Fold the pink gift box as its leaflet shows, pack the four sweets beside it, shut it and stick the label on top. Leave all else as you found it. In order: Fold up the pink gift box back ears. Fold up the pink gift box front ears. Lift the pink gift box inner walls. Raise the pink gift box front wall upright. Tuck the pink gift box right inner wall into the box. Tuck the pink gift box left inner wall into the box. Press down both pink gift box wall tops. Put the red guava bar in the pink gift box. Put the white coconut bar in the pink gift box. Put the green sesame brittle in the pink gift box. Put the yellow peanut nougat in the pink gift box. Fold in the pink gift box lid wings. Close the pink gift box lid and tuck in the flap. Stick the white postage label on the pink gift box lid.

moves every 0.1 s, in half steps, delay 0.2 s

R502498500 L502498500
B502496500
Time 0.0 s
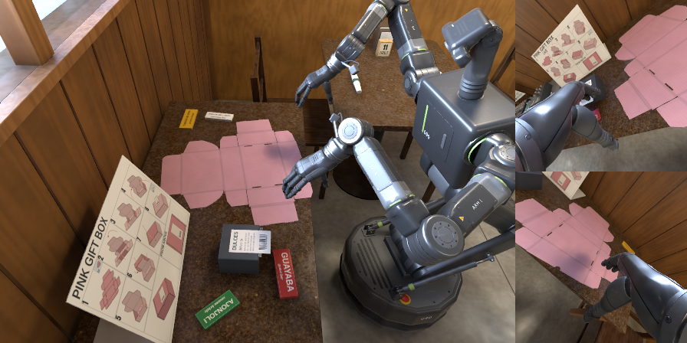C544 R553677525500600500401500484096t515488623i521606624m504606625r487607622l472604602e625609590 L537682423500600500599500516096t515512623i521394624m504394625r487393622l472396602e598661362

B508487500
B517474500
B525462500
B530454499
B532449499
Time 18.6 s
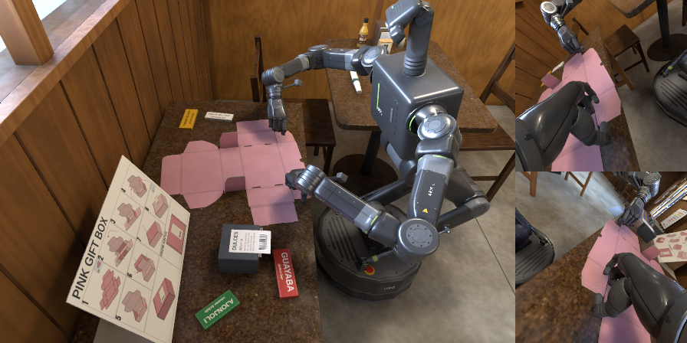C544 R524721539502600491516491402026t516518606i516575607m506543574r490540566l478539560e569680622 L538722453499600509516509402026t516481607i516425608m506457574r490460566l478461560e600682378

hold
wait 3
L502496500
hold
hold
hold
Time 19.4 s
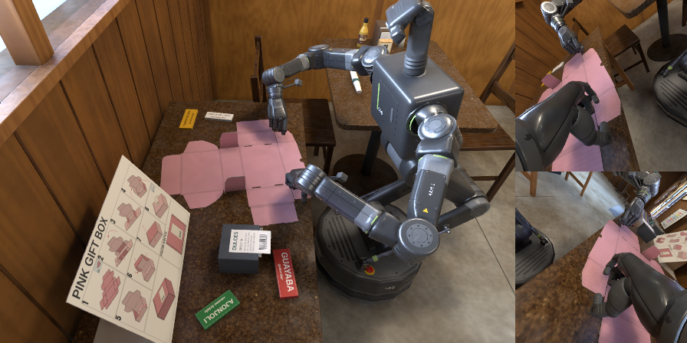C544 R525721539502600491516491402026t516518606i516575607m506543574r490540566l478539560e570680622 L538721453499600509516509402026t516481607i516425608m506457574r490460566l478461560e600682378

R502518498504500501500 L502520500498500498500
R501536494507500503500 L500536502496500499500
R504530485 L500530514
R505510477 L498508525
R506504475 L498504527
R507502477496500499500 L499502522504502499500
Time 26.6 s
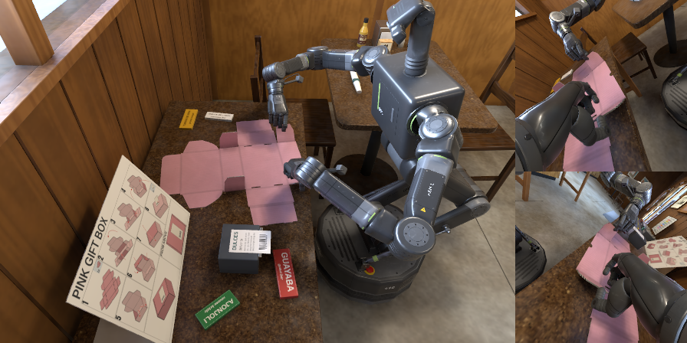C544 R524713533501599484515485402016t517528601i517575608m506543574r490540566l479539560e567680620 L536713458496599516515516403017t517472600i517425608m506456575r490460566l478461559e597683379

Rt498492502 Lt497508502
Rt498494501
Lt497503499
L501502504t498501499
Lt499500498
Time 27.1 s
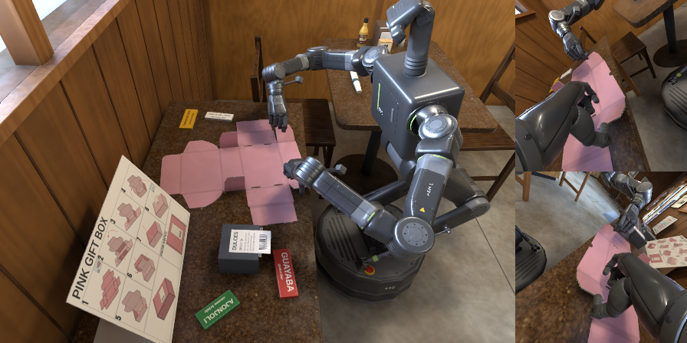C544 R524714533501599485515485402028t516516607i517575608m506543574r490540566l479539560e567681620 L536714459496599515516515402029t516484607i517425608m506456575r490460566l478461559e597683379

Rt501501499 Lt501499499
Rt502502500 Lt502498500
R505496495494500499500t501502500 L503496506506502501500
R508496485485500496500t500502500 L502492514514502502500t501499500
R509490476485500494500 L499488522516500502500
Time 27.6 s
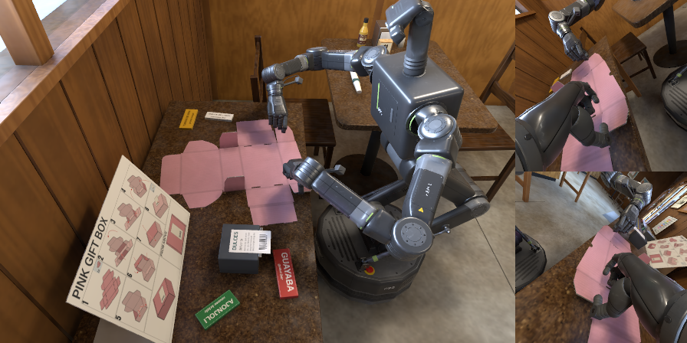C544 R524714532501599484515484402028t516517607i517575608m506543574r490540566l479539560e567681620 L536715459497599515515516402027t515483606i517425608m506456575r490460566l478461559e597683379

R508480472491500497500 L498478527510500500500
R506474471 L497474531502500500500
R507474467504500501500 L497474533494500499500
R508482460510500502500 L496482539490500498500
R509492454517500504500 L495494545486500498500
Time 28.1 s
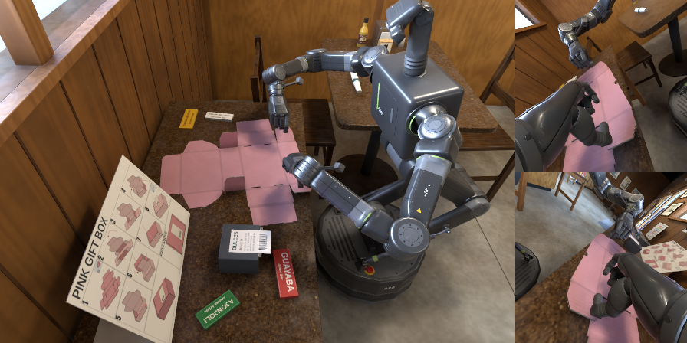C544 R526711526504597476515476404026t516518607i517575608m506543574r490540566l479539560e566683619 L535711465496597524515524404026t516482606i517425608m506456575r490460566l478461559e595685381

R509508452517500504500 L495508547484500498500
R510520456516500502500 L496520543484500498500
R507534465512500502500 L497532535488500498500
R506542473 L498542527
R505548481 L499548518
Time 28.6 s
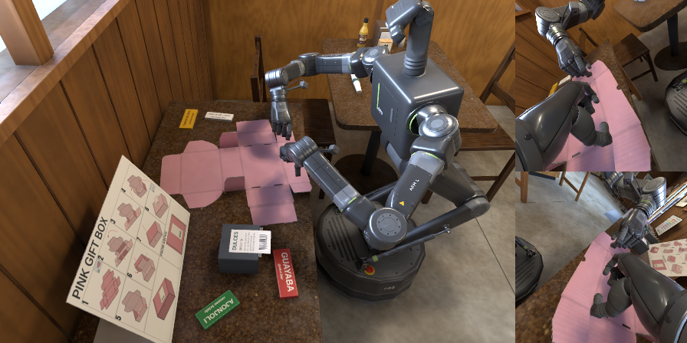C544 R527711516502599489515489402026t516518607i517575608m506543574r490540566l479539560e557683610 L534711476498599512515512402026t516482606i517425608m506456575r490460566l478461559e583684389

R504546489 L500548512
R503538493e506510497 L501538506e505512503
R502524498 L502524502
R502512500 L502510500
L502504500
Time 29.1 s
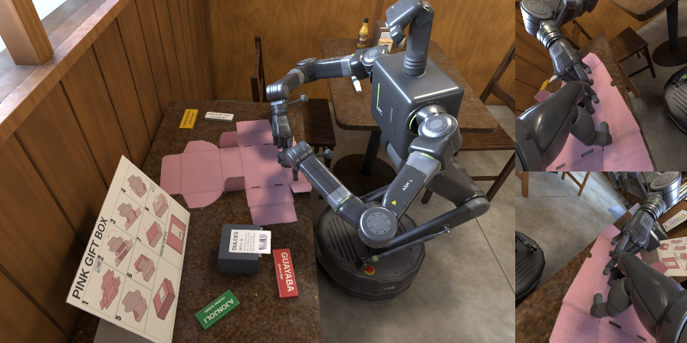C544 R528723511502600491515491402026t516518607i517575608m506543574r490540566l479539560e556688606 L533723480499600509515509402026t516482606i517425608m506456575r490460566l478461559e582689392

R500480502 L502482498
R499446506 L503448493
R498422516 L504422483
R499422533 L507420469
R495428545 L509428454
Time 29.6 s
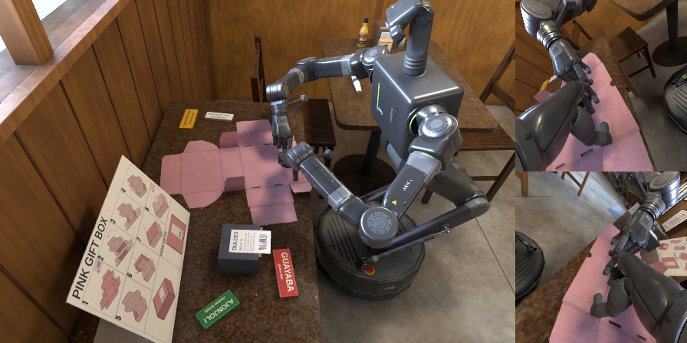C544 R528720512501600491515491402026t516519607i517575608m506543574r490540566l479539560e556686607 L533720480499600509515509402026t516482606i517425608m506456575r490460566l478461559e582687392

R494436552 L510436446
R485458559500502498500 L503458437
R468486570500504498500 L491486425500496500500
R455510578500506500500 L481510412500494500500
R448516585500508500500 L475518403500492500500e544490469
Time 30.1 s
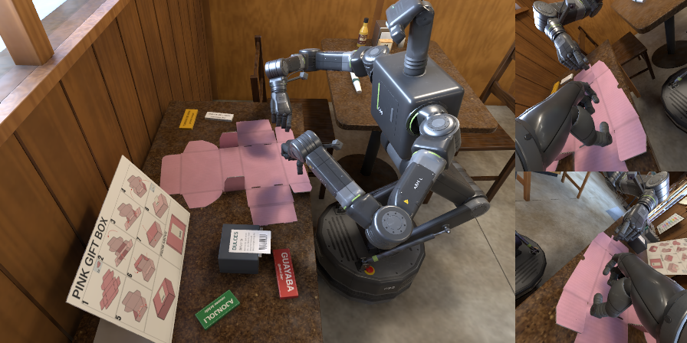C544 R526703523501600491515491402026t516519607i517575608m506543574r490540566l479539560e558678613 L534703468498600509515510402026t516482606i517425608m506456575r490460566l478461559e586679385

R448516587502508500500 L475516403500492500500
R445516589502508500500e519488519 L477516398498492500500
R448522585500506500500e514490514 L477522402498494500500
R452534582500506500500 L478532406500494500500
R464552568 L485550425500494498500
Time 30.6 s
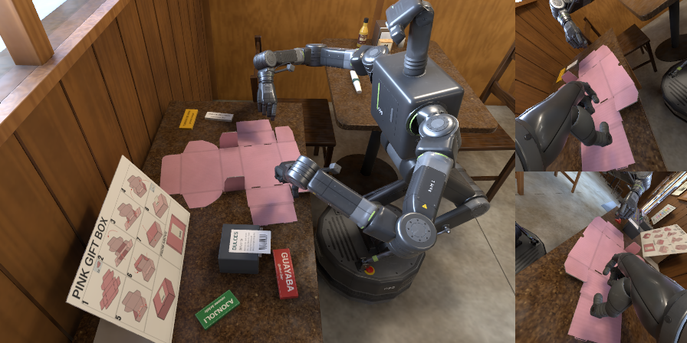C544 R513707545501600491508491401026t516519607i517575608m506543574r490540566l479539560e565676620 L528707444498600509521510403026t516482606i517425608m506456575r490460566l478461559e597677377

R478568544502504500500 L493570451
R493562521 L500564476
R501532506 L503534491
R502506502500500502500
hold
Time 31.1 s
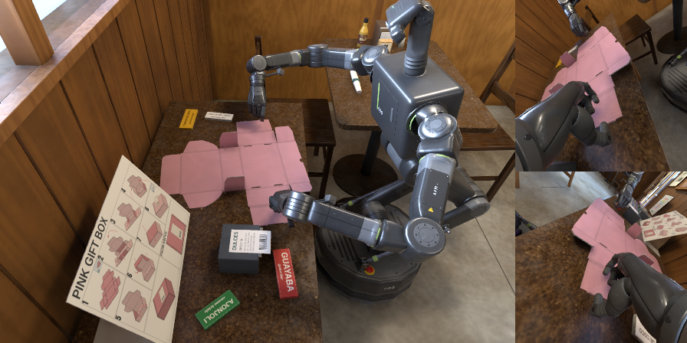C544 R504721560502600491505491401026t516519607i517575608m506543574r490540566l479539560e568679621 L525721427498600509525509404026t516482606i517425608m506456575r490460566l478461559e602680376

hold
hold
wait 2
R533486477492496499500 L515478532498494500500
R564476456482492499500 L526462565496486501500
R582474441476490500500 L532458590494482499500
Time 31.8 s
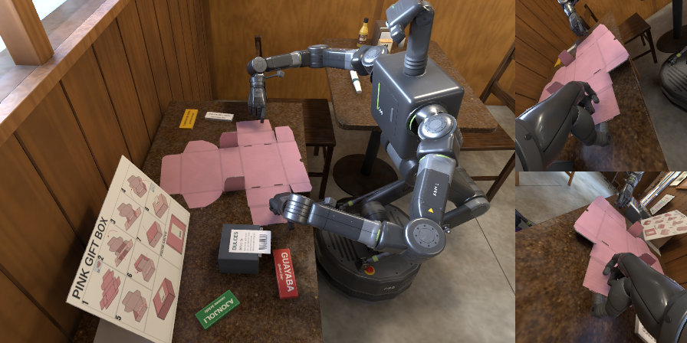C544 R504722560501600491505491401026t516519607i517575608m506543574r490540566l479539560e568679622 L525722427498600509525509404026t516482606i517425608m506456575r490460566l478461559e602680376

R579484435475490498500 L529470599496482499500e481492505
R564512428479490497500e512514502 L522484606496482499500
R542534431484492498500 L516498605496482499500
R521528454490494500500 L510506608498482498500
L510510608497482496500
